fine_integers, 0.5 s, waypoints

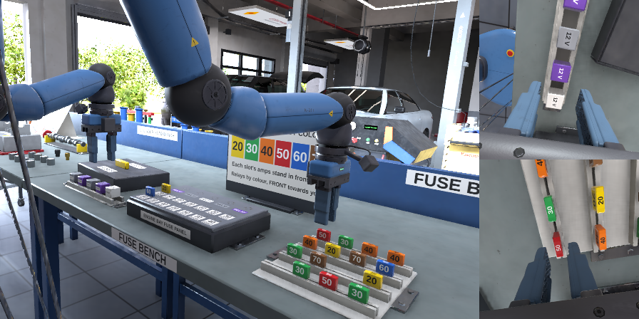R 552 -306 933, 0 0 -100, -100 -3 0, 24. L 365 305 984, 0 0 -100, 100 3 0, 44. Base. Camera -115 -655 1176, 73 66 -18, 68 -73 5
55229,-30625,93332,-22542,21866,36,2382,36514,30496,98378,21843,22562,56,4369,0,0,0

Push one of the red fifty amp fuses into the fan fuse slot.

55428,-30616,90368,-22555,21866,-71,2382,36458,30541,98394,21842,22560,54,4369,19,24,3
